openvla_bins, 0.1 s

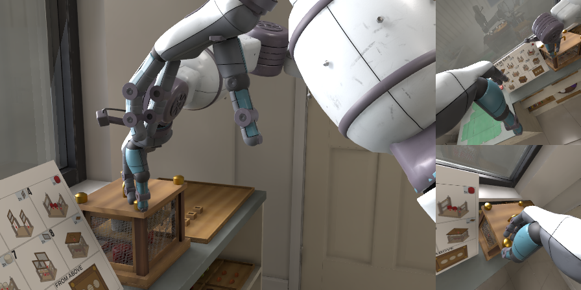R -157 107 1090, 2 98 20, -31 -18 93, 30, tips 21 33 153, 34 83 155, 9 83 154. L -27 -21 677, 0 98 22, 94 8 -32, 119, tips 21 14 152, 30 -130 154, 6 -130 154. Base. Camera 543, 0 -97 -23

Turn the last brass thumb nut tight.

128 128 128 128 88 119 65 128 128 128 128 128 128 128 128 128 128 128 128 128 128 128 255 128 128 128 128 128 128 128 128 128 128 128 128
